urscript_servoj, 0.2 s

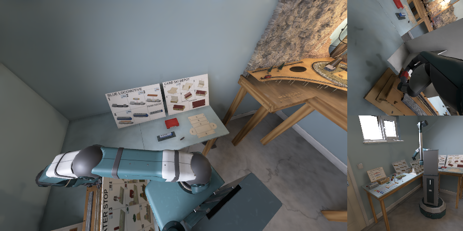R joints -58 68 61 90 157, 330 431 85, -24 6 -97, -24 -97 0, 6, tips 17 32 106, 18 60 108, 7 45 63. Torso joints 772. Base. Camera 4 133 858, 53 -34 -78, -54 -84 0
servoj([-1.0124, 1.1913, 1.0671, 1.5670, 2.7420])
rq_move(239)
set_thumb([0.017, 0.032, 0.106])
set_index([0.018, 0.060, 0.108])
set_middle([0.007, 0.045, 0.063])
set_torso([0.772])
set_base([0.000, 0.000, 0.0000])

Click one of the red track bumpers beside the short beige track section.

servoj([-1.0172, 1.1889, 1.0754, 1.5586, 2.7504])
rq_move(255)
set_thumb([0.017, 0.035, 0.105])
set_index([0.019, 0.053, 0.105])
set_base([0.000, 0.000, 0.0002])
